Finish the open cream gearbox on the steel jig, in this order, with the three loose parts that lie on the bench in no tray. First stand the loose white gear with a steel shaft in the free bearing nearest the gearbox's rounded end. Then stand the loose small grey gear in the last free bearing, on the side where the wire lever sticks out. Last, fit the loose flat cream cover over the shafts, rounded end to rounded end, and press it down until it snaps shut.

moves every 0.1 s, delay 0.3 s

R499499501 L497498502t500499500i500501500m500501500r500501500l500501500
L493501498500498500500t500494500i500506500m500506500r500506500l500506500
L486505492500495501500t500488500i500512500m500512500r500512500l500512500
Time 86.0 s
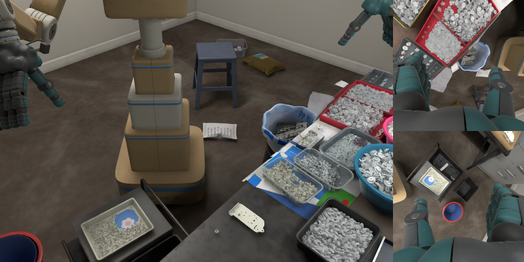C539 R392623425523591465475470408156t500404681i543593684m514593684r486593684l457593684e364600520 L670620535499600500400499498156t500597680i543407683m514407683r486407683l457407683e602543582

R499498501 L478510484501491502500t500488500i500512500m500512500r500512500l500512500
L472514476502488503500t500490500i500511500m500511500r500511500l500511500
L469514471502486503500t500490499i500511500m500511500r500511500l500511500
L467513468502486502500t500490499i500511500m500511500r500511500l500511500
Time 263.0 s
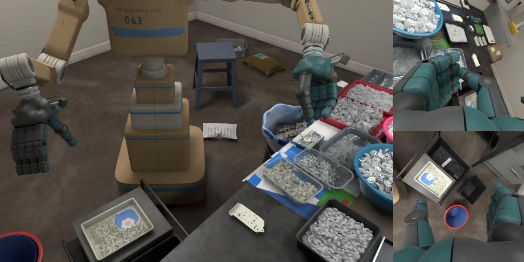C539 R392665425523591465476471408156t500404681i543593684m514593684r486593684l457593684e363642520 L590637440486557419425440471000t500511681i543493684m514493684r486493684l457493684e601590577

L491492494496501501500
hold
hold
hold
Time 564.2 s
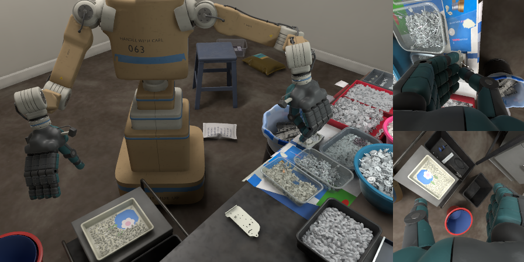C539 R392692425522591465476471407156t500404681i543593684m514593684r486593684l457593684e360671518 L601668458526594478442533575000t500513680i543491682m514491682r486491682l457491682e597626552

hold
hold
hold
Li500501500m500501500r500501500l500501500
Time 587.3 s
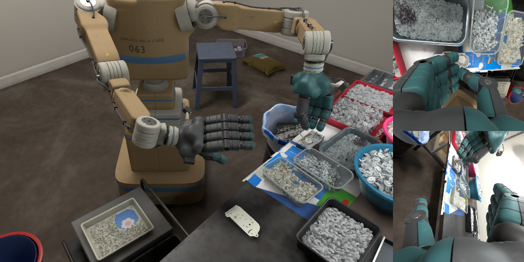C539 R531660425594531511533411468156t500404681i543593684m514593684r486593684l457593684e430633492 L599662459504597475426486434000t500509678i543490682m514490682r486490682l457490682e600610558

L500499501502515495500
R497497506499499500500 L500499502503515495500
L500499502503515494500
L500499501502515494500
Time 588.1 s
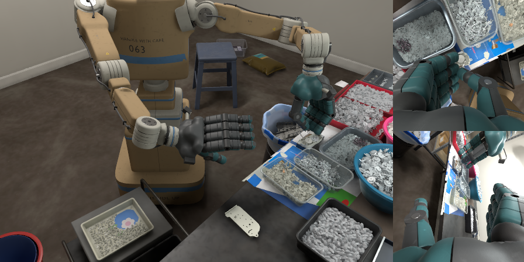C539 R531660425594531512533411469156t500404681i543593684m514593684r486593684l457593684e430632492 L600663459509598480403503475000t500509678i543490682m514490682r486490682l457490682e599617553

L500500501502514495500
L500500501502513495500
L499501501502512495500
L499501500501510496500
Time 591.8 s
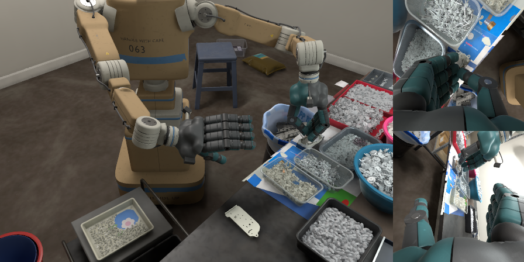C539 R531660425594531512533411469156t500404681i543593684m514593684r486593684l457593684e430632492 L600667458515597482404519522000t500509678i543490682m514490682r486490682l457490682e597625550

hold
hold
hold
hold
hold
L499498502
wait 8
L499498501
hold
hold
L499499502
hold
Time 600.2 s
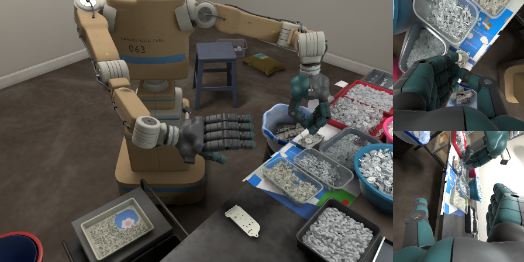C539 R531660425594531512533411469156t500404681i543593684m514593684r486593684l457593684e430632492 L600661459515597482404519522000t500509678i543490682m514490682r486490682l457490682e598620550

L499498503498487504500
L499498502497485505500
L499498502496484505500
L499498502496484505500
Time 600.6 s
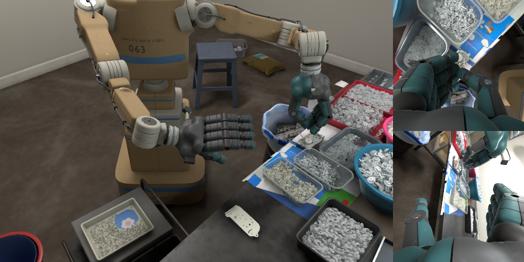C539 R531660425594531512533411469156t500404681i543593684m514593684r486593684l457593684e430632492 L600661459513598482402515510000t500509678i543490682m514490682r486490682l457490682e598619550

L499497503497484505500
L499497503497483506500
L499498502497483506500
L499498502496484506500
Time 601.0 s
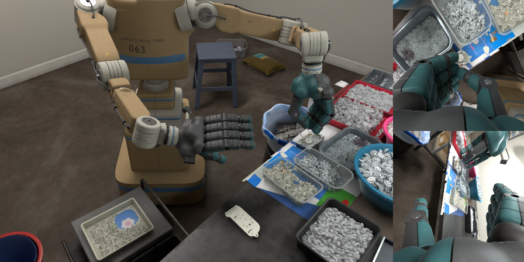C539 R531660425594531512533411469156t500404681i543593684m514593684r486593684l457593684e430632492 L600661459510598481401508486000t500509678i543490682m514490682r486490682l457490682e599617552

L499498503496484505500
L499497503497483505500
L499497503497483505500
L499498502497484506500
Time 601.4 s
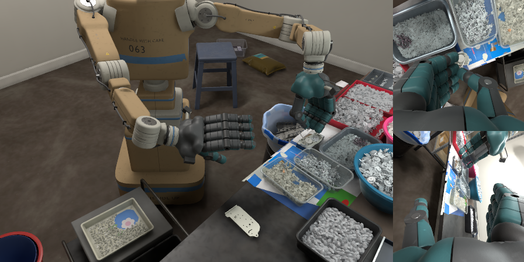C539 R531660425594531512533411469156t500404681i543593684m514593684r486593684l457593684e430632492 L599661459507598479407499464000t500509678i543490682m514490682r486490682l457490682e599615555

L499498503497484506500
L499498503497485505500
L498497503497486504500
L499497503497489503500
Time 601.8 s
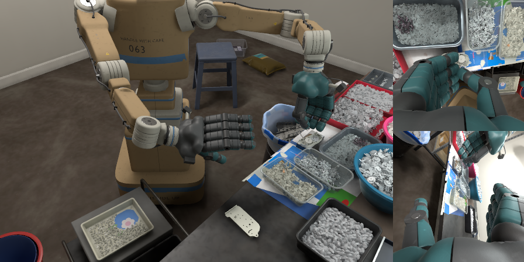C539 R531660425594531512533411469156t500404681i543593684m514593684r486593684l457593684e430632492 L599661459504597476421488440000t500509678i543490682m514490682r486490682l457490682e600611557

L499497503498491503500
L500498504499494502500
L500498503499497501500
hold
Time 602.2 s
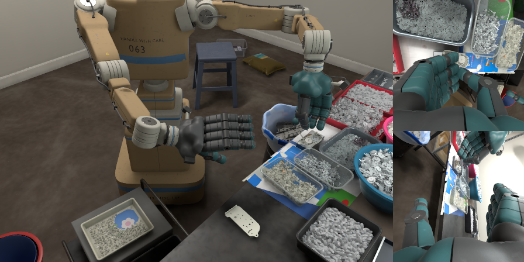C539 R531660425594531512533411469156t500404681i543593684m514593684r486593684l457593684e430632492 L599661459503596473436481425000t500509678i543490682m514490682r486490682l457490682e601607560

L499497503
hold
hold
hold
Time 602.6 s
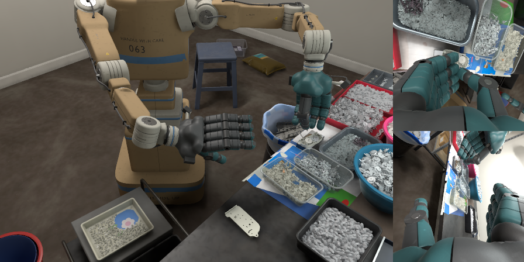C539 R531660425594531512533411469156t500404681i543593684m514593684r486593684l457593684e430632492 L599661459503596472442479422000t500509678i543490682m514490682r486490682l457490682e601605561

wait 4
L500498503500499500500
hold
L499497503500500500500
L499497502500502499500
L500498502500504498500
L500499502500506498500
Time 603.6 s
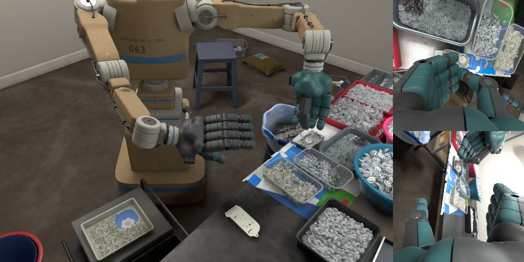C539 R531660425594531512533411469156t500404681i543593684m514593684r486593684l457593684e430632492 L599661459503596472442479421000t500509678i543490682m514490682r486490682l457490682e601606561

L500498502501509497500
L500498502502511496500
L500499502502513496500
L500500502503516495500
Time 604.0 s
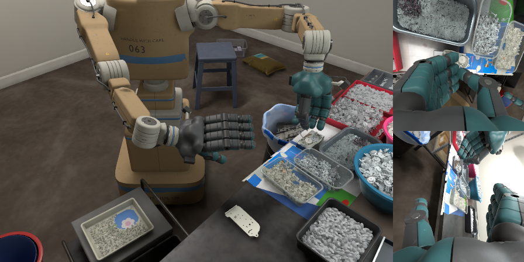C539 R531660425594531512533411469156t500404681i543593684m514593684r486593684l457593684e430632492 L599661459503596472437480425000t500509678i543490682m514490682r486490682l457490682e601607561

L500499501503517494500
L500500501503516495500
L500499501503516495500
L500499501503517494500
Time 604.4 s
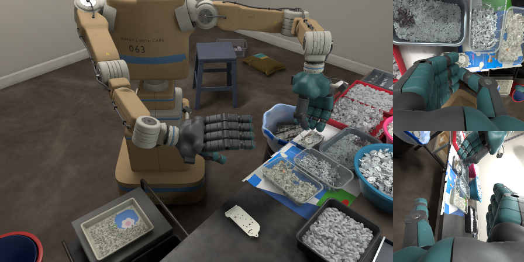C539 R531660425594531512533411469156t500404681i543593684m514593684r486593684l457593684e430632492 L599662459504597475422487438000t500509678i543490682m514490682r486490682l457490682e600611558

L500499501502517494500
L500500501502516495500
L500500501503516495500
L500500501503516494500
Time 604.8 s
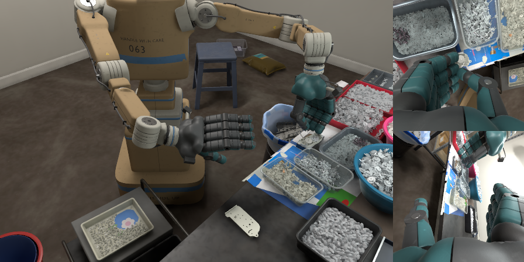C539 R531660425594531512533411469156t500404681i543593684m514593684r486593684l457593684e430632492 L599662459506598479408497460000t500509678i543490682m514490682r486490682l457490682e599616554

L500500501503517494500
L499500501503517495500
L499501501502516495500
L500501501502515495500
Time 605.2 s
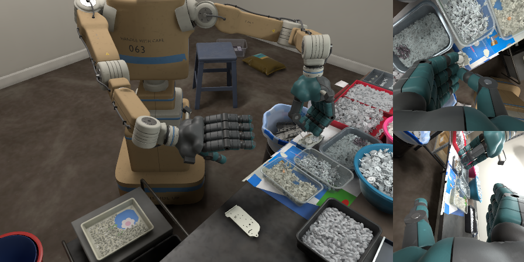C539 R531660425594531512533411469156t500404681i543593684m514593684r486593684l457593684e430632492 L600663458509598481401506484000t500509678i543490682m514490682r486490682l457490682e598619552

L500501501502513495500
L499502501502510496500
L500501501501507497500
L500500501500504499500
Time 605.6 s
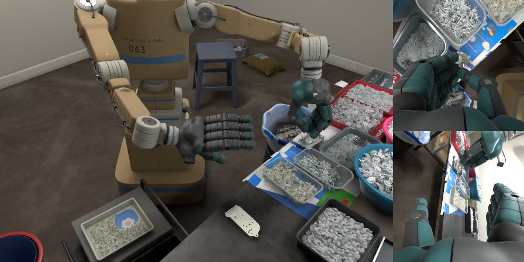C539 R531660425594531512533411469156t500404681i543593684m514593684r486593684l457593684e430632492 L600665458511598482401513510000t500509678i543490682m514490682r486490682l457490682e597622550

L499500502500502499500
L499500502
hold
L500499502500500500500
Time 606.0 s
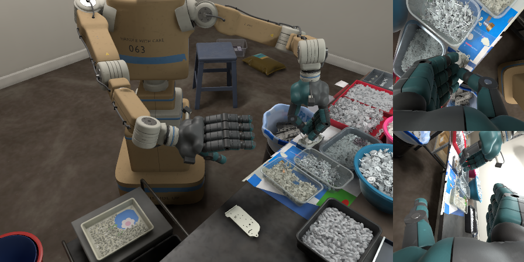C539 R531660425594531512533411469156t500404681i543593684m514593684r486593684l457593684e430632492 L600666457513598483404517522000t500509678i543490682m514490682r486490682l457490682e597624549

L500499502
L499499501
hold
L499498502
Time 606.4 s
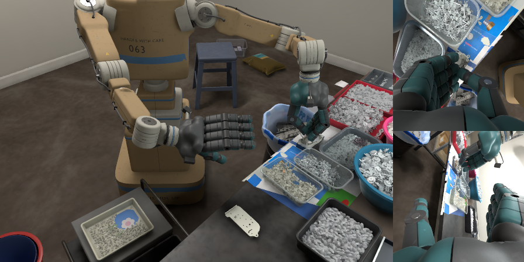C539 R531660425594531512533411469156t500404681i543593684m514593684r486593684l457593684e430632492 L600667458514598483404517523000t500509678i543490682m514490682r486490682l457490682e597625549

hold
hold
hold
hold
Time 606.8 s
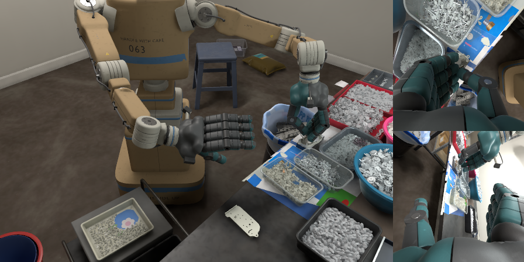C539 R531660425594531512533411469156t500404681i543593684m514593684r486593684l457593684e430632492 L600667457514598483404517523000t500509678i543490682m514490682r486490682l457490682e596625549

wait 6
L500499501
hold
L499499502
hold
hold
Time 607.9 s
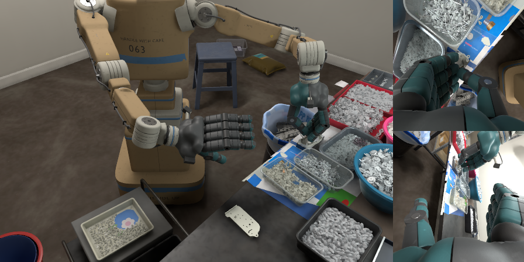C539 R531660425594531512533411469156t500404681i543593684m514593684r486593684l457593684e430632492 L600668457514598483404517523000t500509678i543490682m514490682r486490682l457490682e596625549

hold
hold
hold
hold
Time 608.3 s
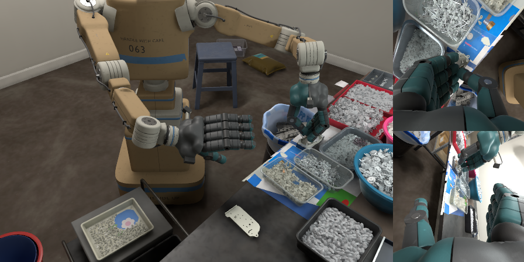C539 R531660425594531512533411469156t500404681i543593684m514593684r486593684l457593684e430632492 L600668458514598483404517523000t500509678i543490682m514490682r486490682l457490682e596625549

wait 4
L499499501
hold
L500499502
hold
hold
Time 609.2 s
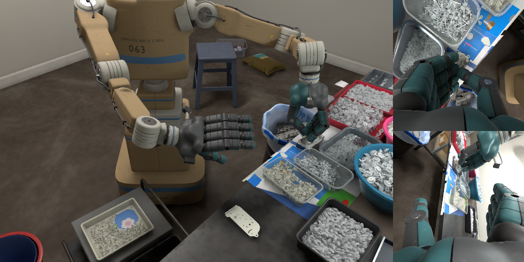C539 R531660425594531512533411469156t500404681i543593684m514593684r486593684l457593684e430632492 L600668457514598483404517523000t500509678i543490682m514490682r486490682l457490682e596626549

hold
hold
hold
hold
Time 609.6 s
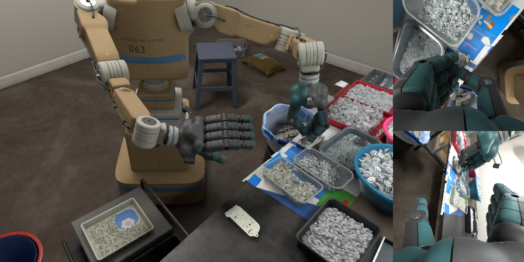C539 R531660425594531512533411469156t500404681i543593684m514593684r486593684l457593684e430632492 L600668457514598483404517523000t500509678i543490682m514490682r486490682l457490682e596626549

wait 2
L499498502
L499497502
hold
L499497502
hold
L500497502
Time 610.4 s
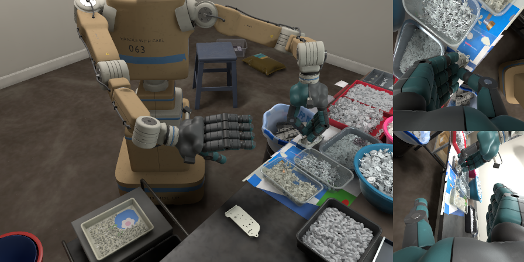C539 R531660425594531512533411469156t500404681i543593684m514593684r486593684l457593684e430632492 L600668458514598483404517523000t500509678i543490682m514490682r486490682l457490682e596625549

hold
hold
hold
hold
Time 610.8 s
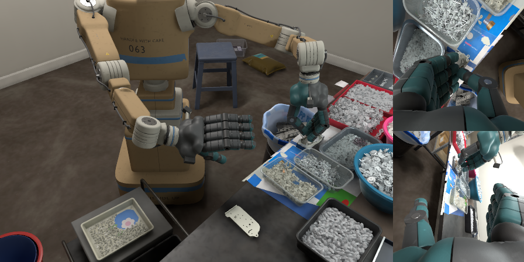C539 R531660425594531512533411469156t500404681i543593684m514593684r486593684l457593684e430632492 L600668458514598483404517523000t500509678i543490682m514490682r486490682l457490682e597625549

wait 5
L499498501
hold
L499498502
hold
hold
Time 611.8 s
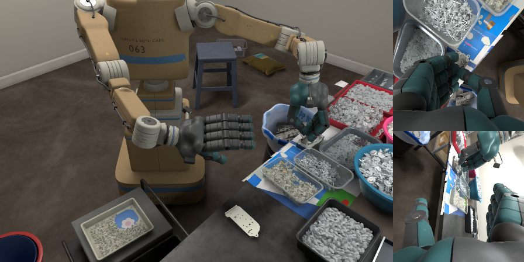C539 R531660425594531512533411469156t500404681i543593684m514593684r486593684l457593684e430632492 L600668458514598483404517523000t500509678i543490682m514490682r486490682l457490682e596625549

hold
hold
hold
hold
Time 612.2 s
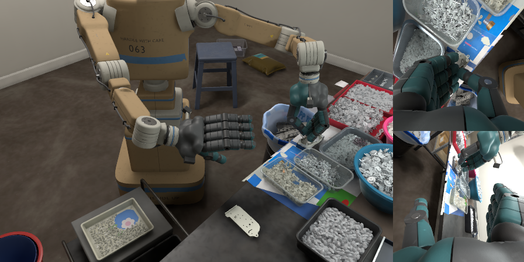C539 R531660425594531512533411469156t500404681i543593684m514593684r486593684l457593684e430632492 L600668458514598483404517523000t500509678i543490682m514490682r486490682l457490682e597625549

hold
hold
hold
L499499501
hold
L500499502
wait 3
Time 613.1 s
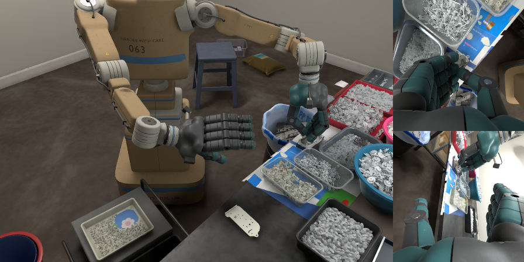C539 R531660425594531512533411469156t500404681i543593684m514593684r486593684l457593684e430632492 L600668457514598483404517523000t500509678i543490682m514490682r486490682l457490682e596626549

hold
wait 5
L499498502
L499497502
hold
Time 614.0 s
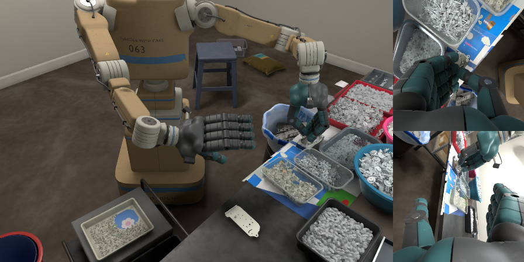C539 R531660425594531512533411469156t500404681i543593684m514593684r486593684l457593684e430632492 L600668458514598483404517523000t500509678i543490682m514490682r486490682l457490682e596625549

L499498501
hold
hold
hold
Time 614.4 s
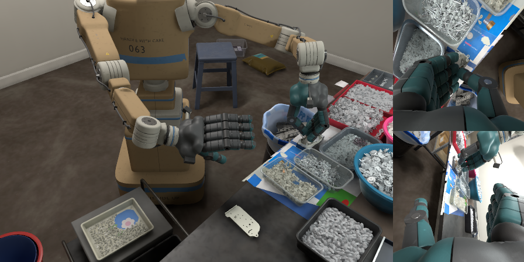C539 R531660425594531512533411469156t500404681i543593684m514593684r486593684l457593684e430632492 L600668458514598483404517523000t500509678i543490682m514490682r486490682l457490682e597625549

L499498501
hold
hold
hold
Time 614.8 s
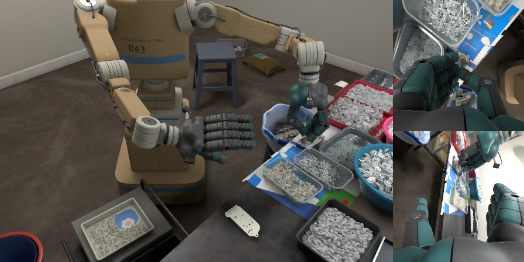C539 R531660425594531512533411469156t500404681i543593684m514593684r486593684l457593684e430632492 L600668458514598483404517523000t500509678i543490682m514490682r486490682l457490682e596625549

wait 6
L500498501
hold
hold
L500498501
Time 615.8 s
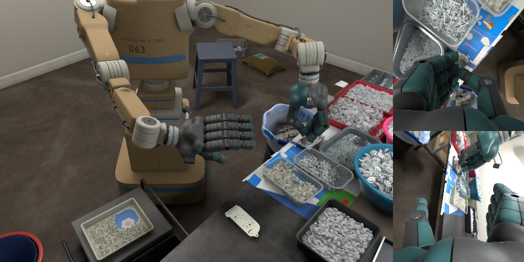C539 R531660425594531512533411469156t500404681i543593684m514593684r486593684l457593684e430632492 L600668457514598483404517523000t500509678i543490682m514490682r486490682l457490682e596626549

hold
hold
hold
hold
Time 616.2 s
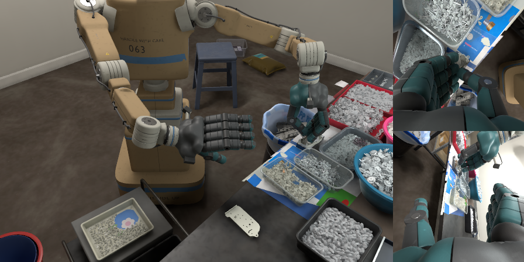C539 R531660425594531512533411469156t500404681i543593684m514593684r486593684l457593684e430632492 L600668457514598483404517523000t500509678i543490682m514490682r486490682l457490682e596626548

hold
hold
L499498502
hold
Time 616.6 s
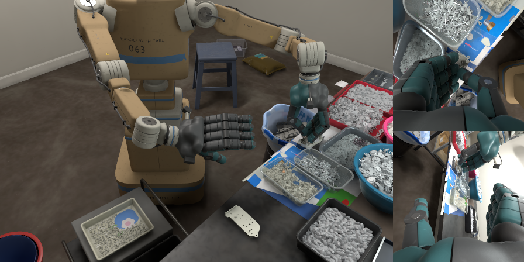C539 R531660425594531512533411469156t500404681i543593684m514593684r486593684l457593684e430632492 L600668457514598483404517523000t500509678i543490682m514490682r486490682l457490682e596626548

L499498502
hold
L498498502
hold
hold
